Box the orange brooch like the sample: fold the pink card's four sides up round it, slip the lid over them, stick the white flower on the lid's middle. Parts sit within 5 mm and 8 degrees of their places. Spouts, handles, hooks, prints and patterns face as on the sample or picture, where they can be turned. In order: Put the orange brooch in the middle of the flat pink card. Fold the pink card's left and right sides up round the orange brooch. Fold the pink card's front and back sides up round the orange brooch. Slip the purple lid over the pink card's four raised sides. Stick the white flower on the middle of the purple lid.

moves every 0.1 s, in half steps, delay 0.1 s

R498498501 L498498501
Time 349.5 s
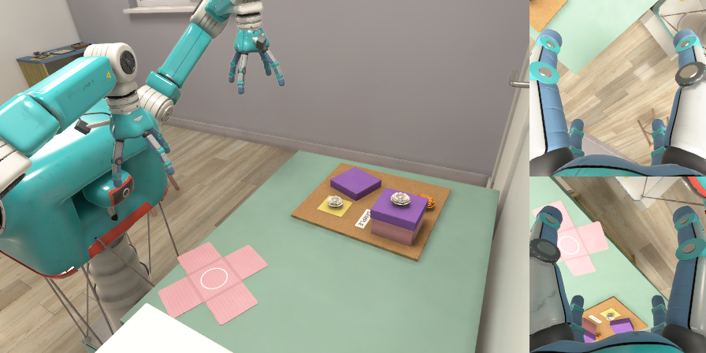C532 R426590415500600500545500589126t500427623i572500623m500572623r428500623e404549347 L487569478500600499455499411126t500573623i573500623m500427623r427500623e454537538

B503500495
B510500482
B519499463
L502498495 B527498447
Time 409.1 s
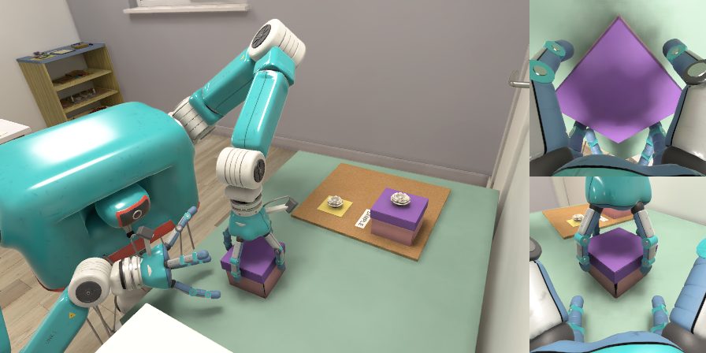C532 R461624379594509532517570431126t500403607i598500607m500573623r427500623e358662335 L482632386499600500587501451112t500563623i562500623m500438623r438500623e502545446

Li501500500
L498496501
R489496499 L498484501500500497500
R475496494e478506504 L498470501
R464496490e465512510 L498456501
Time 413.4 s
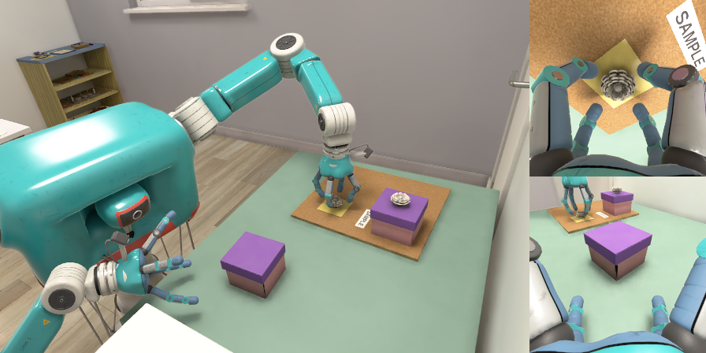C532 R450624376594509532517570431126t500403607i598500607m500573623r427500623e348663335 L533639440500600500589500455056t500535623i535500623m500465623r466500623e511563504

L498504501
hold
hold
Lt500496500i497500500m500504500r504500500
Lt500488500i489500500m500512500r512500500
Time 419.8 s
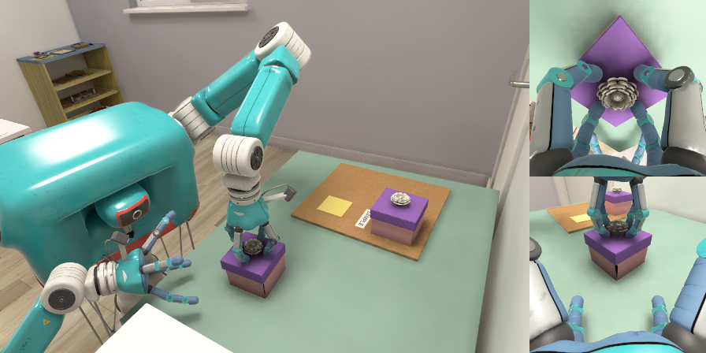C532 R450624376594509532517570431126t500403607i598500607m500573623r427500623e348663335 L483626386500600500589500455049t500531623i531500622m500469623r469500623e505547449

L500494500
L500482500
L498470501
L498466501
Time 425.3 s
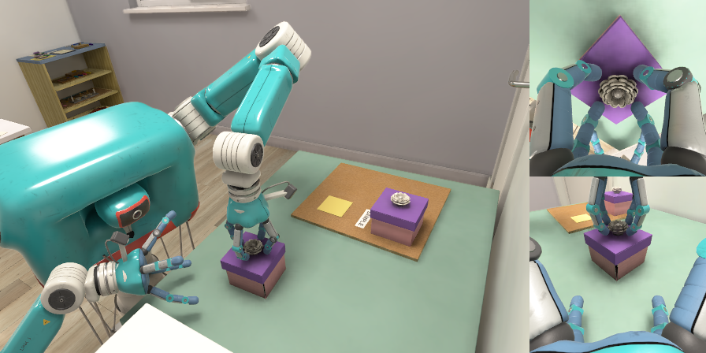C532 R450624376594509532517570431126t500403607i598500607m500573623r427500623e348663335 L483625386500600500589500455048t500530623i531500623m500469623r469500623e506547450

L505498509
L503498508
L500496503
L496494498
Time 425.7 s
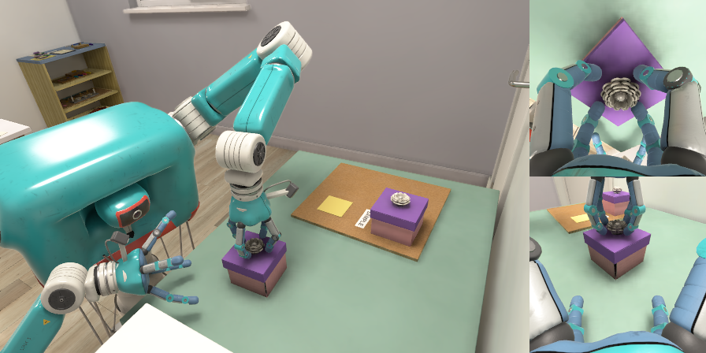C532 R450624376594509532517570431126t500403607i598500607m500573623r427500623e348663335 L484625388500600500589500455048t500530623i531500623m500469623r469500623e506547451

L496488495
L498480497
L498476497e491486502
L497474500
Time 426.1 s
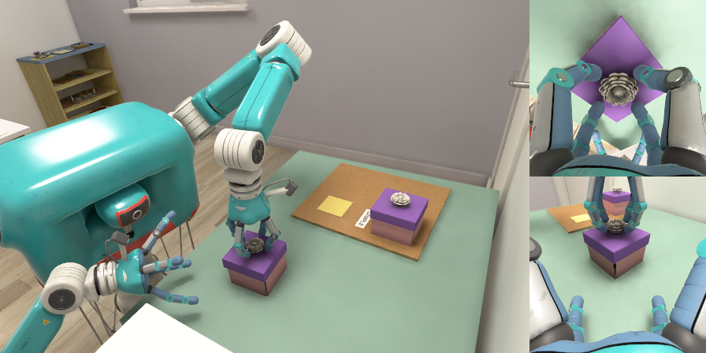C532 R450624376594509532517570431126t500403607i598500607m500573623r427500623e348663335 L484623387500600500589500455048t500530623i531500623m500469623r469500623e506546451

L498480501
hold
L500494500
hold
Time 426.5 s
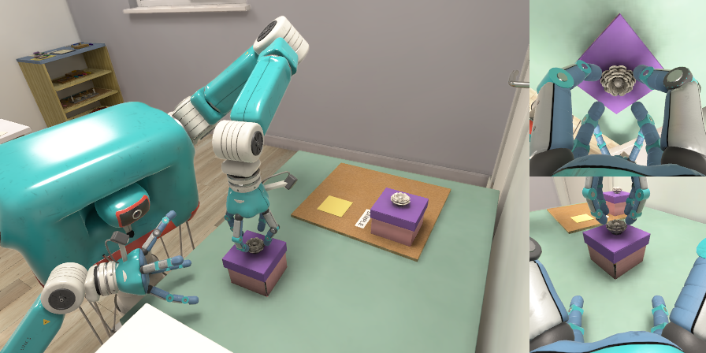C532 R450624376594509532517570431126t500403607i598500607m500573623r427500623e348663335 L484619387500600500589500455048t500530623i531500623m500469623r469500623e504544452

hold
L498498501
L501496502t500504500i504500500m500496500r497500500
L515488506t500513500i512500500m500488500r488500500
L533478513t500520500i520500500m500480500r480500500
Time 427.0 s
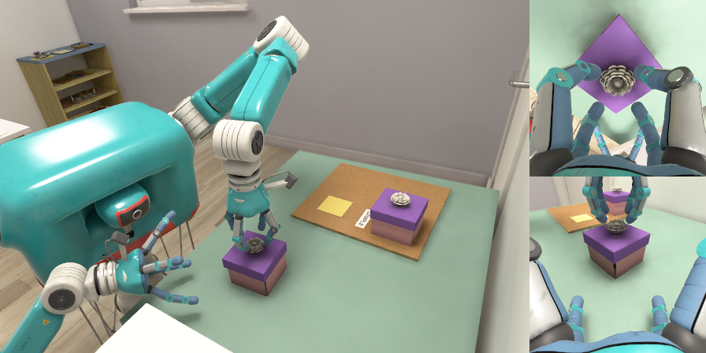C532 R450624376594509532517570431126t500403607i598500607m500573623r427500623e348663335 L484619387500600500589500454051t500532623i532500623m500468623r468500623e504544452

L544470517t500525500i526500500m500474500r474500500
L552464518t500520500i522500500m500478500r478500500
L555462518
L553464519t500505499
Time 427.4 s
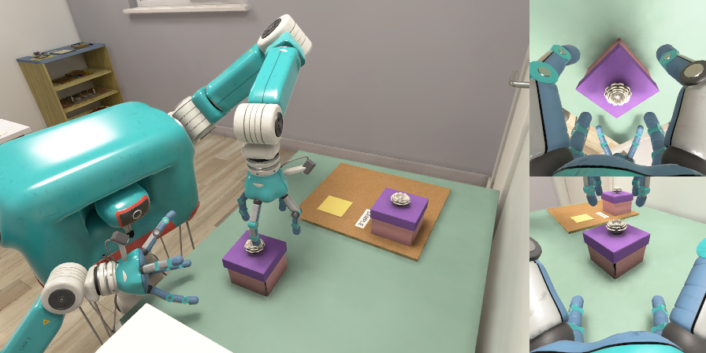C532 R450624376594509532517570431126t500403607i598500607m500573623r427500623e348663335 L496612391500600500589500455106t500560624i560500624m500440624r440500624e507545460

L546468517
L535474513
L519484508
hold
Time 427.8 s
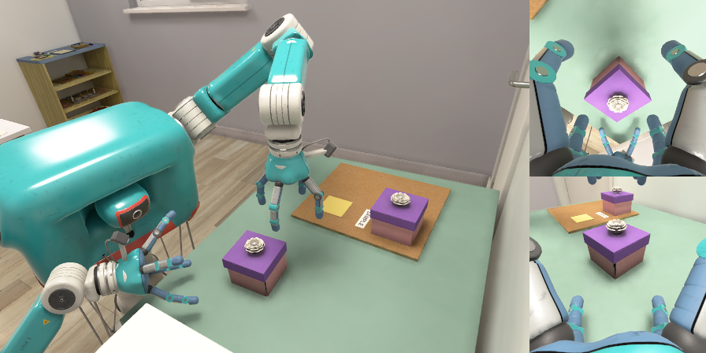C532 R450624376594509532517570431126t500403607i598500607m500573623r427500623e348663335 L504607394500600500589500454109t500561623i562500624m500438623r438500623e508545465

hold
hold
hold
hold
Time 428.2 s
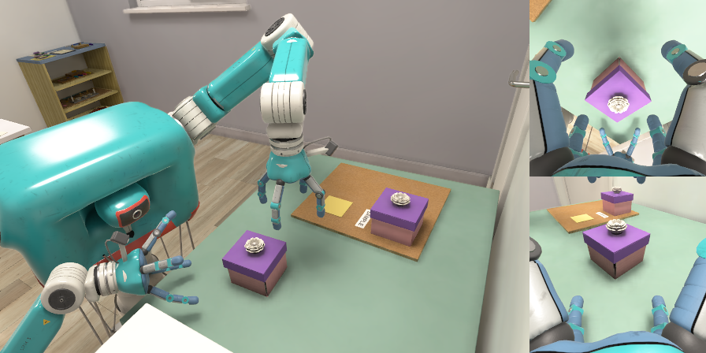C532 R450624376594509532517570431126t500403607i598500607m500573623r427500623e348663335 L504607394500600500589500455109t500561623i562500624m500438623r438500623e508545465

hold
hold
hold
hold
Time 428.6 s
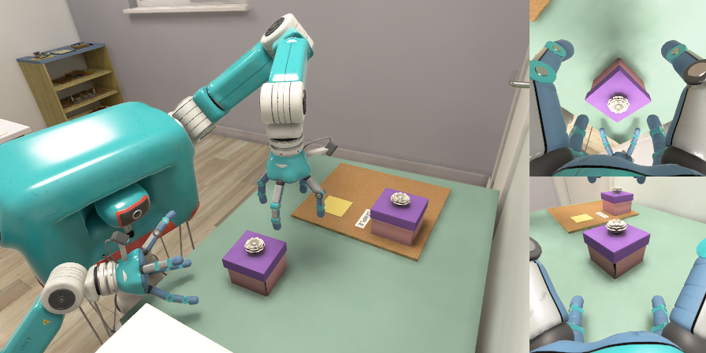C532 R450624376594509532517570431126t500403607i598500607m500573623r427500623e348663335 L504607394500600500589500455109t500561623i562500624m500438623r438500623e508545465

done
